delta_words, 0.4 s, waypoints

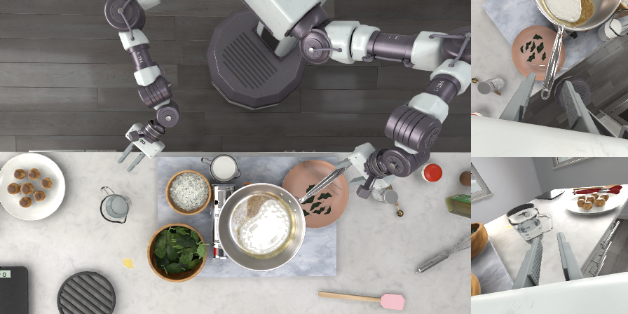R -313 1146 -54, -65 22 -72, -74 -1 67, 28. L 338 975 -66, -26 94 -23, -66 0 75, 50. Camera 1228, 4 100 -2, 100 -4 0

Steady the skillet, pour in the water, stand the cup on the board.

R left 29 down 16 near 29 tipnear 1 cw 1 L left 1 tipaway 0
